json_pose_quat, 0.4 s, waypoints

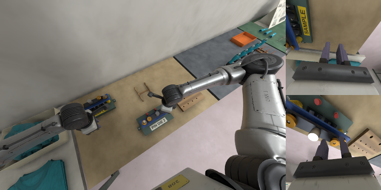R 345 -225 156, 0 0 -100, 76 -65 0, 34. L 400 161 196, 0 0 -100, -99 -11 0, 21. Base. Head -24 62. Camera 218 -26 707, 42 -19 -89, -41 -91 0
{"right": {"position": [0.345, -0.225, 0.156], "rotation": [0.000, -0.908, -0.420, 0.002], "gripper": 0.034}, "left": {"position": [0.400, 0.161, 0.196], "rotation": [0.000, 0.746, -0.666, -0.001], "gripper": 0.021}, "base": [0.000, 0.000, 0.000], "head": [-0.421, 1.090]}

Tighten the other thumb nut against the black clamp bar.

{"right": {"position": [0.380, -0.260, 0.199], "rotation": [0.000, -0.908, -0.419, 0.002]}, "left": {"position": [0.401, 0.161, 0.196]}}
